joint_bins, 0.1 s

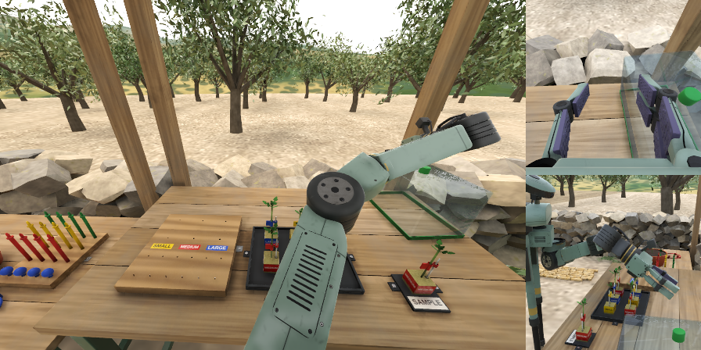R joints 42 113 88 51 127 83 -67, 627 -687 253, 76 -37 -53, -44 -90 0, 66. Torso joints 607. Base. Camera 241 -33 478, 83 -31 -46, -35 -93 0

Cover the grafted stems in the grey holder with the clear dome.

129 128 128 127 128 128 128 141 128 122 114 128
